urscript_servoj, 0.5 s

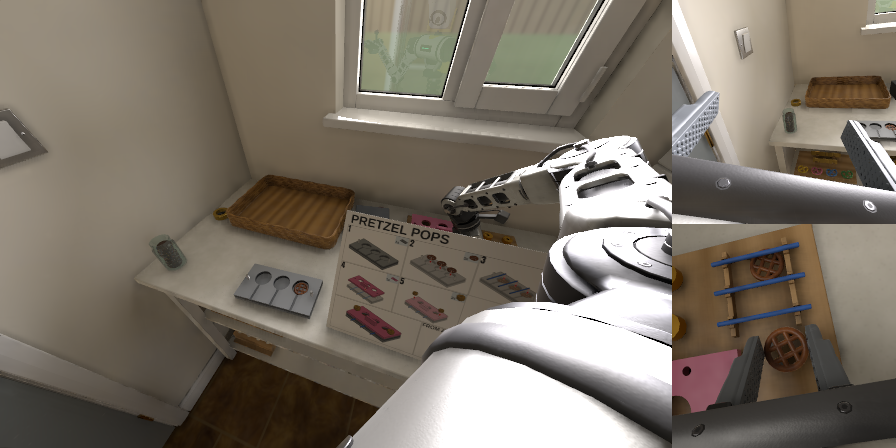R joints 71 79 -119 67 -102 72 141, 210 -671 52, -49 -35 -80, -59 81 0, 38. L joints -5 38 64 113 114 -87 121, 339 423 423, 77 -63 -7, -61 -71 -35, 110. Torso joints 474. Base. Head -36 42. Camera 107 -49 574, 60 -44 -67, -59 -81 0
servoj([1.2399, 1.3755, -2.0696, 1.1607, -1.7837, 1.2559, 2.4676]) # right
rq_move(166) # right
servoj([-0.0903, 0.6644, 1.1151, 1.9736, 1.9824, -1.5147, 2.1130]) # left
rq_move(0) # left
set_torso([0.474])
set_base([0.000, 0.000, 0.0000])
set_head([-0.6300, 0.7334])

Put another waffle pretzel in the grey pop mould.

servoj([1.4088, 1.3537, -1.9462, 1.3503, -1.8535, 1.5841, 2.5860]) # right
rq_move(171) # right
set_base([0.000, 0.000, -0.0002])
